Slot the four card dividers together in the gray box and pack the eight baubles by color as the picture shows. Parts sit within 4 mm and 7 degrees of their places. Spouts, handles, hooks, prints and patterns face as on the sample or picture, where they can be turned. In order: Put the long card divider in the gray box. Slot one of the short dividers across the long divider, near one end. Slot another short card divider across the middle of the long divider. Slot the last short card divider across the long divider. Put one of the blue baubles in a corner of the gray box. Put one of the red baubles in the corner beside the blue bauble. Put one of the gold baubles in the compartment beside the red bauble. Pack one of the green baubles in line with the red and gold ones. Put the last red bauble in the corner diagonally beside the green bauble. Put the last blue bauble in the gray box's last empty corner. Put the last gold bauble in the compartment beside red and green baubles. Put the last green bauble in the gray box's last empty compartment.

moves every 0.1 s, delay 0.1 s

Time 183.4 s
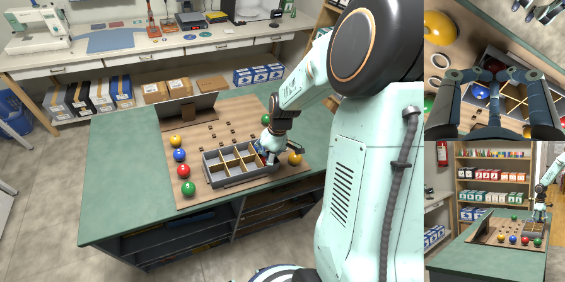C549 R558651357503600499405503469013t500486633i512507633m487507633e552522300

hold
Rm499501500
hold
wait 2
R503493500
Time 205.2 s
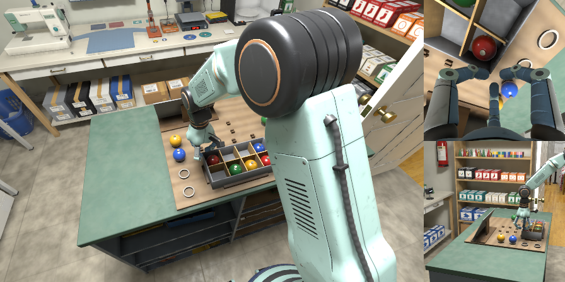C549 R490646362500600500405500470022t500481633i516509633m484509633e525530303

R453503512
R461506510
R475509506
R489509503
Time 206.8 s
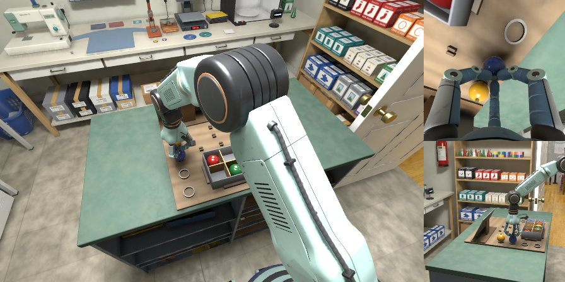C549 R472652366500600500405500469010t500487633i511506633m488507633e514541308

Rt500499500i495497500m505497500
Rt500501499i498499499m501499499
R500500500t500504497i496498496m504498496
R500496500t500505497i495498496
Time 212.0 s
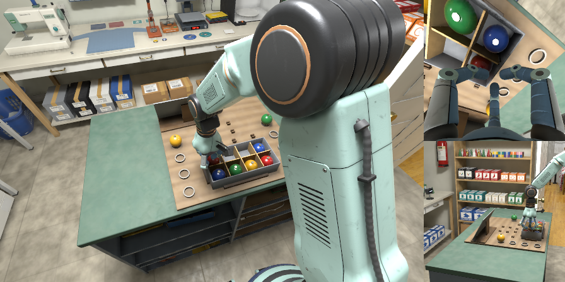C549 R495646357501600500405500469022t500481633i516509633m484510633e529526299

R463500535
R463500535
R462501536
R464501535
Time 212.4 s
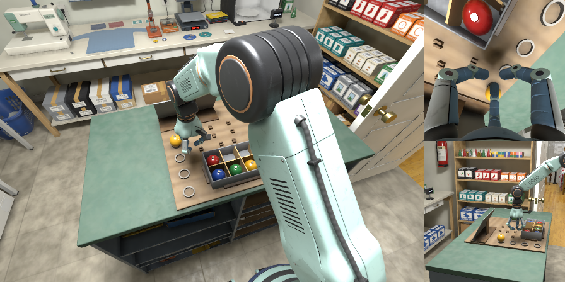C549 R479646373501600499405500469022t500481633i516509633m484510633e520538308

R466501533
R470503529
R476507523
R486509514
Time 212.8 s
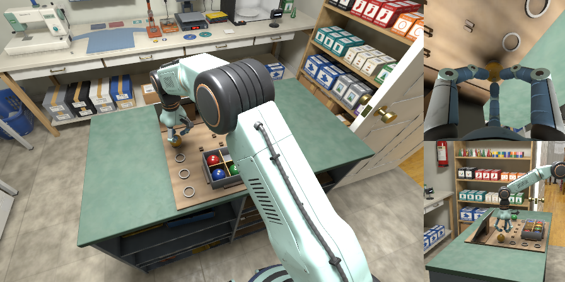C549 R467648384501600499405500469022t500481633i516509633m484510633e512553316

R494509506
R498505502
R500502500
hold
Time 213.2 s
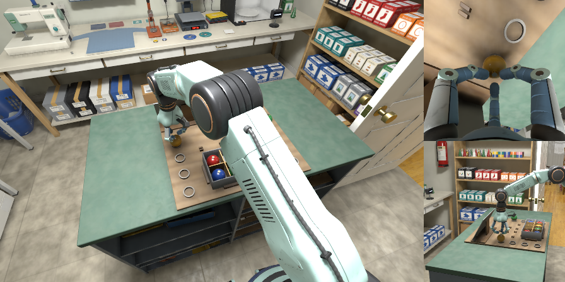C549 R466650385500600500405500469022t500481633i516509633m484510633e511556317

hold
R500500500
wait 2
R500504499t500506500i496498500m504497500
R500508499
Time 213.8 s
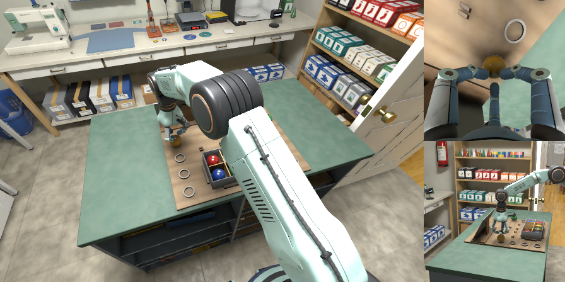C549 R466651385500600500405500469020t500482633i516509633m484509633e511556317

Rt500505500i496498500m504497500
R500502500t500505500i496498500m505497500
Rt500504500i496498500
Rt500504500i496497500m505498500
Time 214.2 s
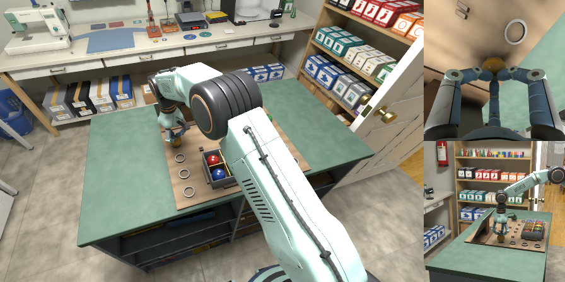C549 R466652385500600500405500469007t500489633i511506633m490506633e510556318

Rt500499500i496497500m501500500
R500500500t500501499i498499498m503499498
R500496500t500504497i496498496m505497496
R500489500
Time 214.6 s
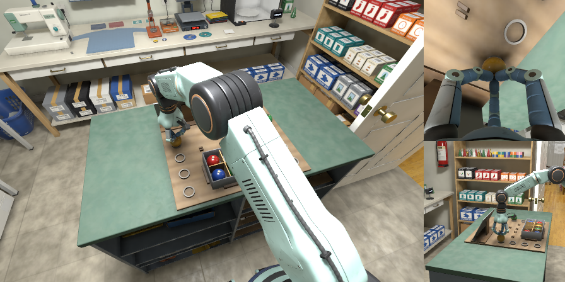C549 R466651384500600500405500469005t500490633i509505632m491505633e511556317

R500478500i496498497
R503469499t500505497i495497497m505496496
R514464494m506496496
R528466489i494496496m507495495
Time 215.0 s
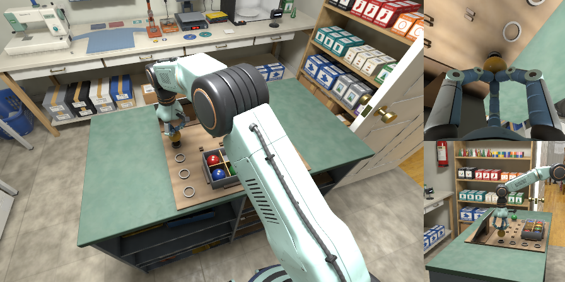C549 R469639383500600500405500469005t500490633i509505632m491505633e514549314

R541478484t500506496i494496495
R548493481i493496495m508494494
R551499479t500507495i492495494m508494493
R551499479
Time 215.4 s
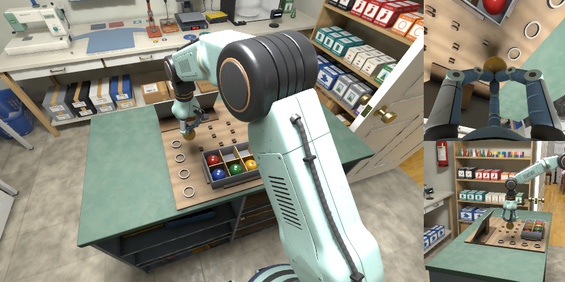C549 R488634376500600500405500469004t500490633i509505632m491505633e525533306

R551499479
R551500480
R549501480
R546502482
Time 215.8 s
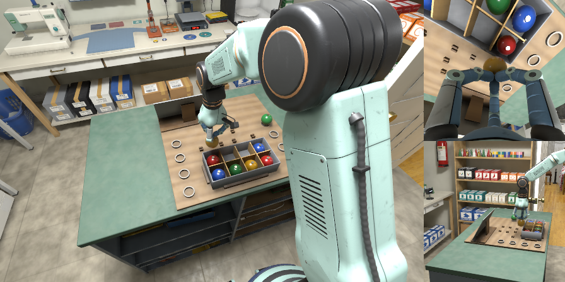C549 R510634367500600500405500469004t500490633i509505632m491505633e536523298

R535509486
R522517491
R509519496
R502515499
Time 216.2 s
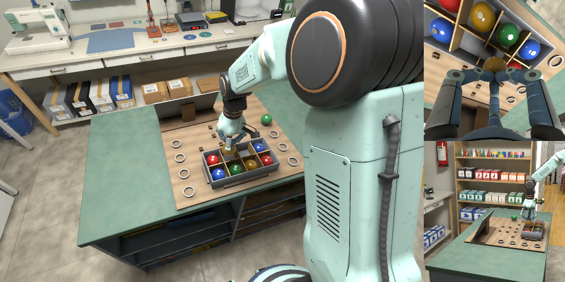C549 R521640362500600500405500469004t500490633i509505632m491505633e540522297

R500508500
hold
hold
R500507500501500500500
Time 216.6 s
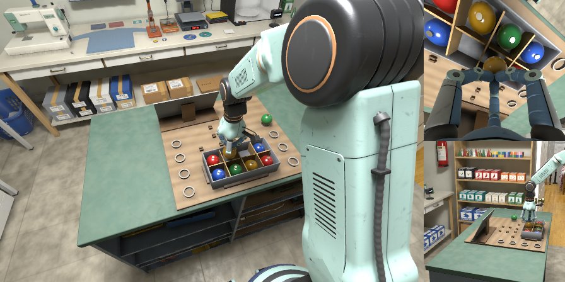C549 R521642363500600500405500469004t500490633i509505632m491505633e539523299

R500514500502500499500
R500517500502500498500
R500516500502500499500
R500513500502500500500m508493493
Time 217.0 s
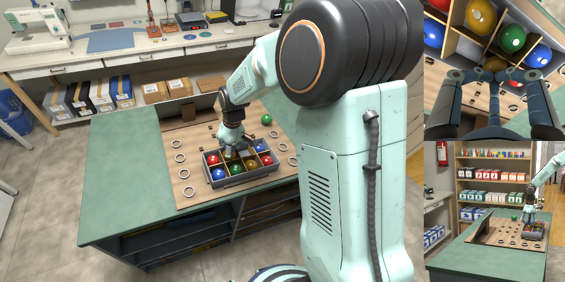C549 R521648363502600503405503469004t500490633i509505632m491505633e538525301

R500509500
R500505500
hold
hold
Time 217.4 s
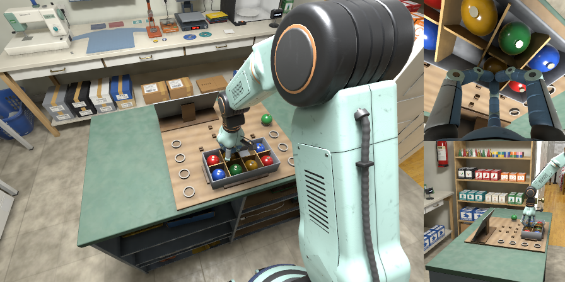C549 R521651363502600504405503469004t500490633i509505632m491505633e538526302

hold
Rt500504497i496497497m504496496
Rt500501500i499500500m501500500
Rt500498500i502501500m498501500
Rt500495500i504502500m496502500
Rt500491500i507504500m493504500
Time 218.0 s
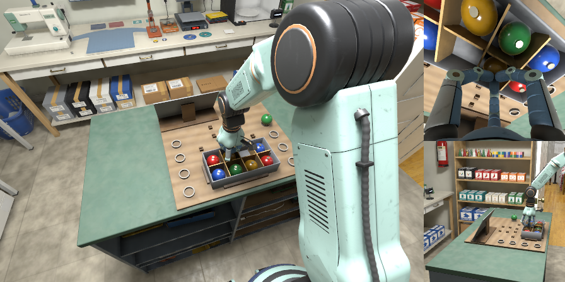C549 R521651363502600504405503469010t500487633i511506632m488506633e538526302

hold
hold
hold
hold
hold
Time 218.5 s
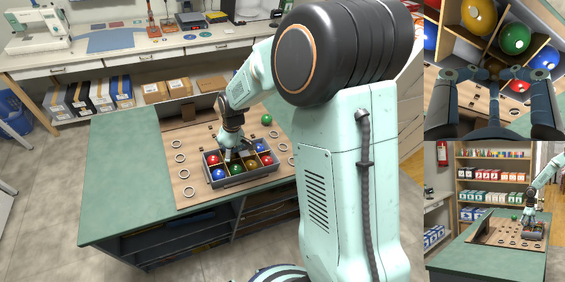C549 R521651363502600504405503469021t500481633i516509633m484509633e538526302

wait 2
R502493502
R505486506
R514487516
R523493526499500500500
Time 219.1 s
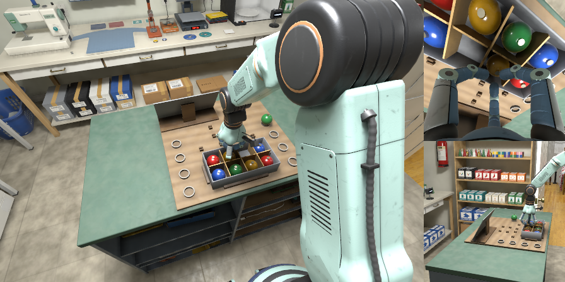C549 R524647366502600504405503469022t500481633i516509633m484509633e539525302

R529498534
R532499538
R533500539499500500500
R533500538
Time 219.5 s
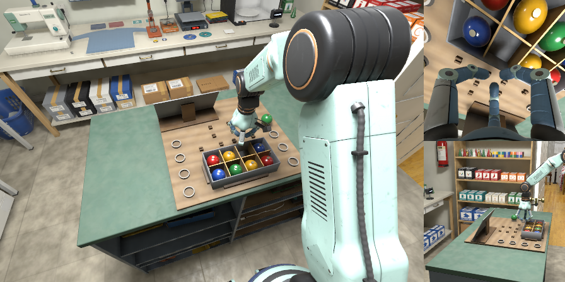C549 R538646381501600502405502469022t500481633i516509633m484509633e545532311

R533501539
R533501539500501501500
R533500539499501501500
R533500539499500501500
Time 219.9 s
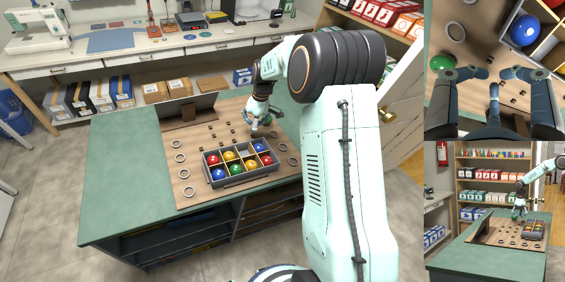C549 R552646399500600500405500470022t500481633i516509633m484509633e552543321

R532501537
R531502535
R527504531
R520506524
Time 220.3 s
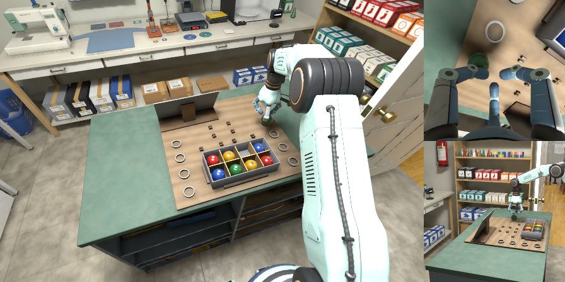C549 R566647413499600500405499469022t500481633i516509633m484509633e559558331

R512508515
R505509507
R502506502
hold
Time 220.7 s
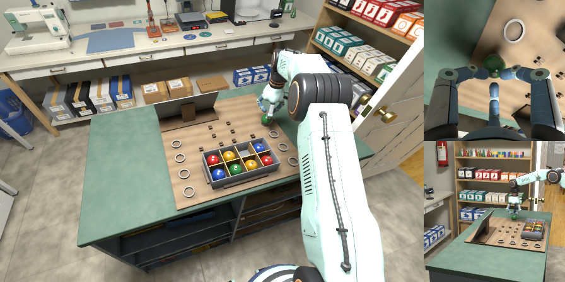C549 R569650417500600500405500469022t500481633i516509633m484509633e561565334

R500500500
hold
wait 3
R499504500t500506500i496497500m505497500
R498507500
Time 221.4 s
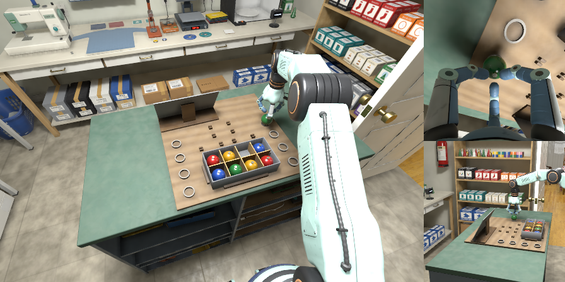C549 R569651418500600500405500469019t500482633i515509633m485509633e560565334

R499505500t500505500i496497500m505497500
Rt500505500i495498500m505497500
Rt500504500i495498500m505497500
Rt500505500i495498500m505497500
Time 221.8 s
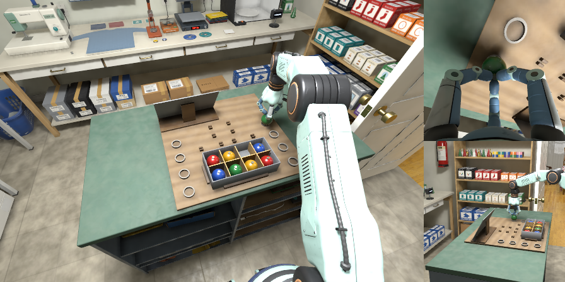C549 R569652418500600500405500469006t500489633i510506633m491505633e560565334

Rt500501499i499499499m502499499
Rt500503497i496497496m504498496
R500497500i495497495m505497495
R500489500
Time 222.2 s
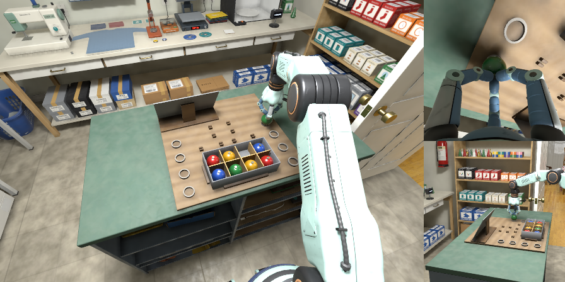C549 R569651417500600500405500469005t500489633i510506633m492504633e560565334

R499477499t500504497i495497496
R498469497i494496496m505497496
R492465487t500505496i493496495m506497495
R484467476
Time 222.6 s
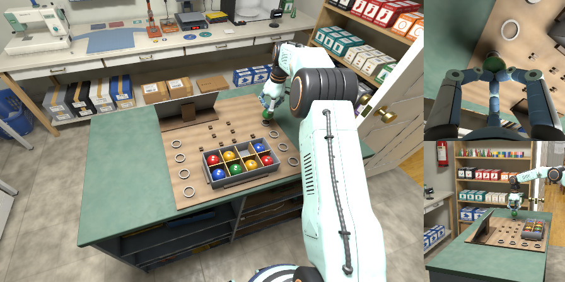C549 R567639415500600500405500469005t500489633i509506633m492504633e559557330

R477478464t500506496i492495494m508496494
R472492455499500500500
R472498454t500507496i491494493m509495494
R471499454
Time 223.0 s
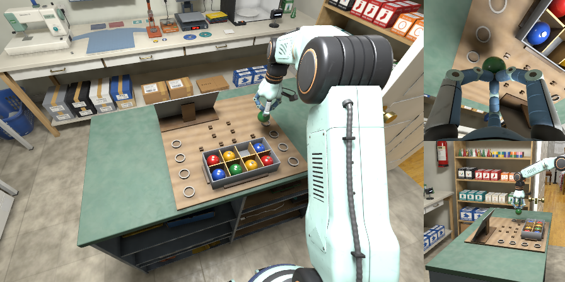C549 R556634398500600501405500470005t500489633i509506633m492504633e553537317

R471500453
R471500453
R472500455
R474502459
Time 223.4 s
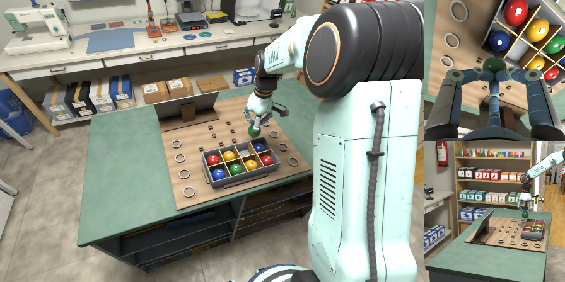C549 R543634377500600501405500470005t500490633i510506633m492504633e548525303

R480510469
R487518479
R494518490
R498514497
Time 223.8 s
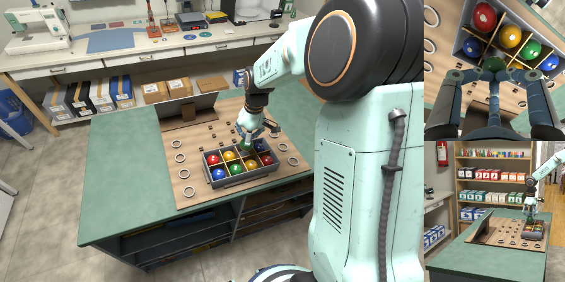C549 R537639367500600500405500470005t500490633i510506633m492504633e546523300

R500508500
hold
hold
hold
R500507501501500500500
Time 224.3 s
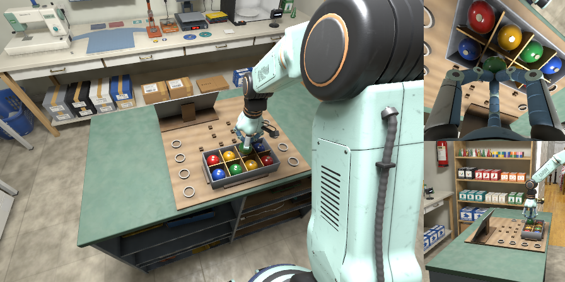C549 R537642367500600500405500470005t500490633i510506633m492504633e545523301

R500514501502500500500
R500517500503500500500
R500516500503500500500
R500513500
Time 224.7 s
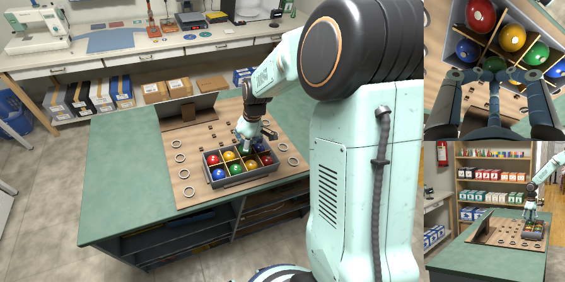C549 R537648368500600503405501470005t500490633i510506633m492504633e545525303

R500510500
hold
hold
R500500500
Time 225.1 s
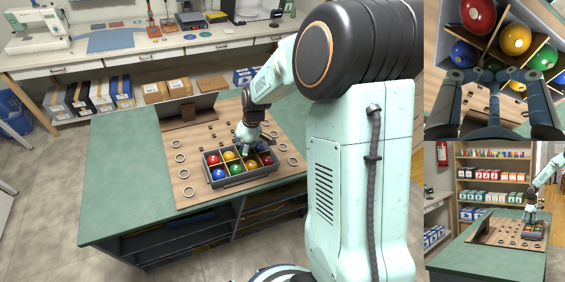C549 R537651368500600504405501470005t500490633i510506633m492504633e545526305

hold
Rt500505496i493495495m506496495
Rt500502499i498498499m502499499
Rt500499500i501501500m499501500
Rt500497500i503502500m497502500
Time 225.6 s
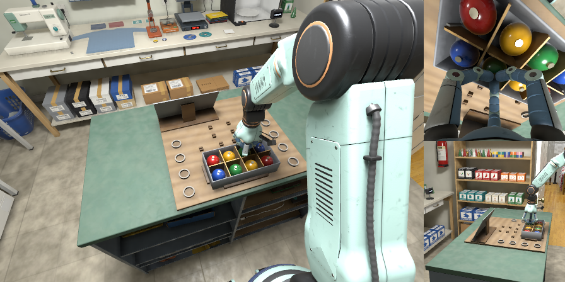C549 R537651368500600504405501470005t500489633i510506633m492504633e545526305

Rt500494500i505503500m495503500
Rt500492500i506503500m492504500
Rt500495500
Rm496502500
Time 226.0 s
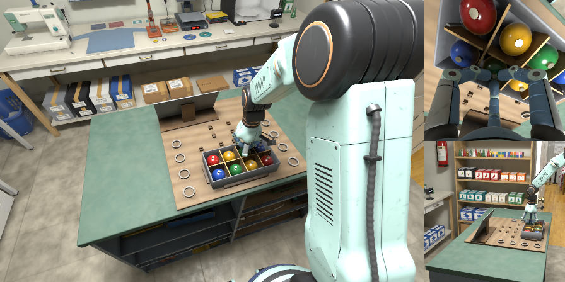C549 R537651368500600504405501470018t500482633i515508633m486508633e545526305

hold
hold
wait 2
R500491500t500488501i510506500m491506500
R500481499t500484504i520512511m480512511
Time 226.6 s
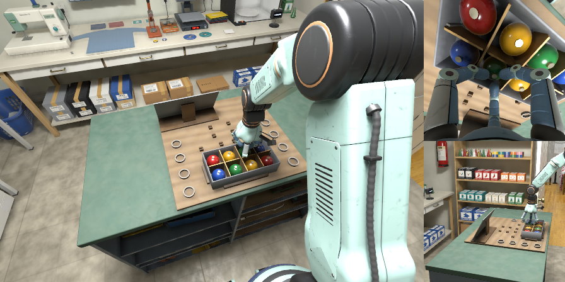C549 R537649368500600504405501470026t500479633i518510633m482510633e545526304

R499470497t500477511i524514513m476514513
R498462493t500478512i519511511m481511511
R495456487499500500500t500485508m490506504
R493454480498500500500
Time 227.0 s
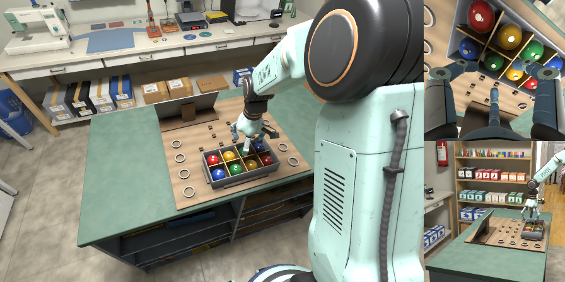C549 R536636365500600504405501470079t500454645i541524646m459524646e546519293

R492455477
R492457476
R493461478498500500500
R494469482497500500500
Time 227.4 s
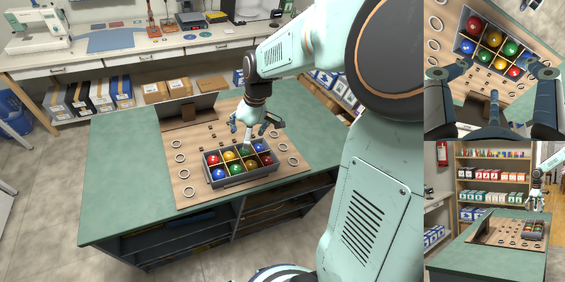C549 R533615355500600502405500470084t500450647i544525647m457525647e547511278

R496479489
R497487493
R499494497499500500500
hold
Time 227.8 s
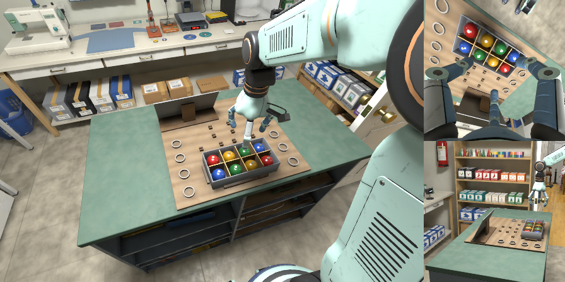C549 R531608351500600501405500470084t500450647i544525647m457525647e548510273

hold
hold
hold
hold
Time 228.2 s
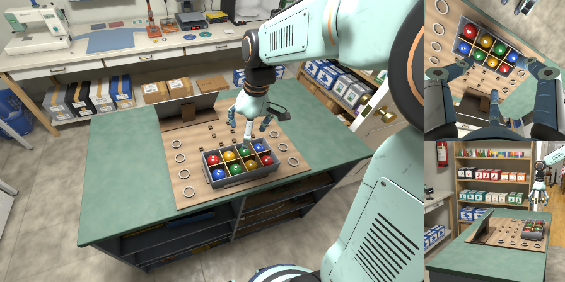C549 R531608351500600500405500470084t500450647i544525647m457525647e548510273

hold
hold
hold
hold
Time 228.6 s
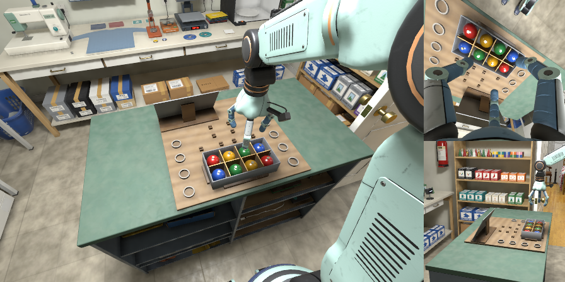C549 R531608351500600500405500470084t500450647i544525647m457525647e548510273

hold
hold
hold
hold
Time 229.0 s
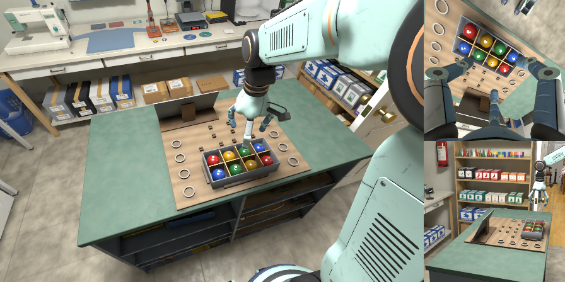C549 R531608351500600500405500470084t500450647i544525647m457525647e548510273

done
